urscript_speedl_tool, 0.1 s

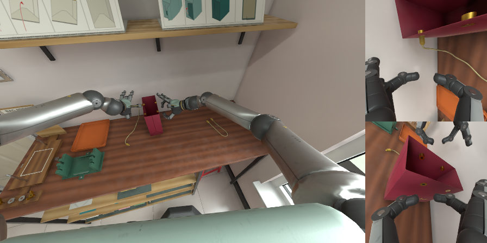R -130 550 565, -86 47 22, -18 -67 72, 27, tips 0 -23 129, 23 100 131, 0 22 131, -23 100 131. L -329 521 561, -11 68 72, 2 73 -69, 26, tips 0 23 129, 23 -94 136, 0 -21 131, -23 -94 136. Base. Camera 722, 0 76 65, 100 0 0

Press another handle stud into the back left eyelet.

speedl(in_tool([0.000, 0.000, 0.000, 0.00, 0.00, 0.00]), a=5) # right
rq_move(199) # right
set_thumb([0.000, 0.000, 0.000]) # right
set_index([0.000, 0.000, 0.000]) # right
set_middle([0.000, 0.000, 0.000]) # right
set_ring([0.000, 0.000, 0.000]) # right
speedl(in_tool([-0.142, 0.099, -0.155, -0.44, 0.18, 0.47]), a=5) # left
rq_move(201) # left
set_thumb([0.000, 0.000, 0.000]) # left
set_index([0.000, -0.012, -0.010]) # left
set_middle([0.000, 0.000, 0.000]) # left
set_ring([0.000, -0.012, -0.010]) # left
set_base([0.000, 0.000, 0.00])
